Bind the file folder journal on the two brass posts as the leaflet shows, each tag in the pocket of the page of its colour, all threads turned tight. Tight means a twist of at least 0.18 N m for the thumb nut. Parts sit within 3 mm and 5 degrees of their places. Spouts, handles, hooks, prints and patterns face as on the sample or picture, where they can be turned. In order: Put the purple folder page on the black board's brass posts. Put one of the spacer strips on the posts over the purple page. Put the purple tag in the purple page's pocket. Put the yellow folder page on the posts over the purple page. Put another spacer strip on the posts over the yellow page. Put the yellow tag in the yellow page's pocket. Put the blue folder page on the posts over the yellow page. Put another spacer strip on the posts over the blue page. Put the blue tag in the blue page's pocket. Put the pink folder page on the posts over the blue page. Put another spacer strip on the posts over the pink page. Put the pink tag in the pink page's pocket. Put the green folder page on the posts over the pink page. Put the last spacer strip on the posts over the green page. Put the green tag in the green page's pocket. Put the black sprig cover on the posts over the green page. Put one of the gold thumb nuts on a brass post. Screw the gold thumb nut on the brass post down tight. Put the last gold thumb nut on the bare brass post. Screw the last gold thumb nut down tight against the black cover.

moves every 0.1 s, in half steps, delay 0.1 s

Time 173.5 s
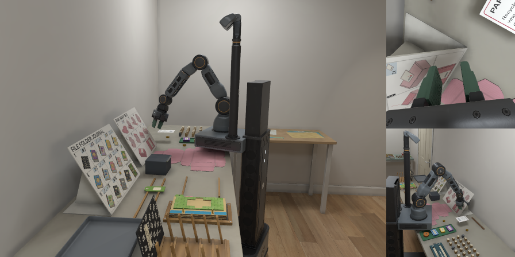C513 R436614747467594493581532548032e510505742

hold
hold
hold
R497480505500502498500 B500500500
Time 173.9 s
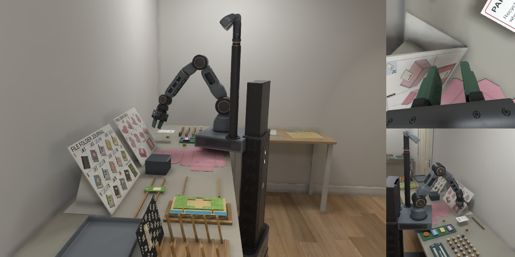C513 R436614746467594493581532548032e510505742

R492458511500506498500
R485430521499508496500
R480410525499510494500
R476398528501512492500
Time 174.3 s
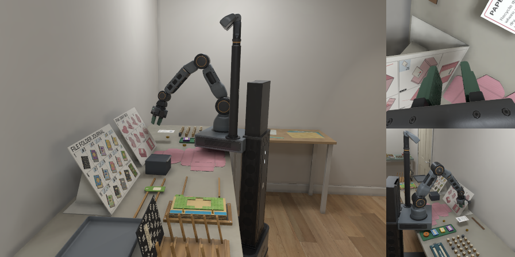C513 R433603749469595494584531545032e516502742

R474396530500514490500
R468402539500518490500
R461412549498522488500
R452430558498526484500
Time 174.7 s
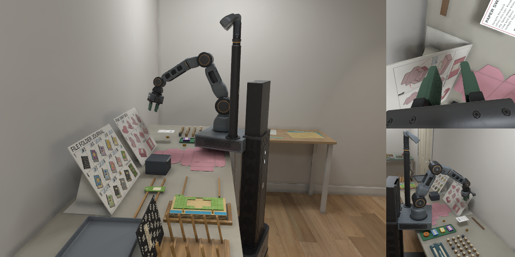C513 R427581757475597497591524534032e517502744

R446448567499530482500
R442476572499532480500
R442500572499532480500
R444532567499532482500
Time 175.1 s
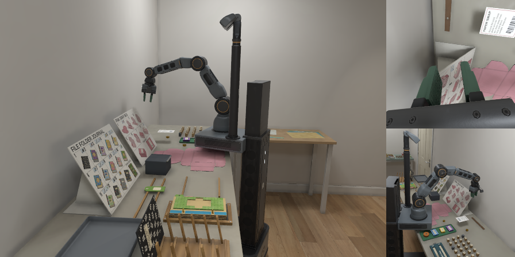C513 R416572771488599500598512513032e501513751

R449560561500528484500
R464586544500520488500
R478602528499512494500
R490610512500506498500
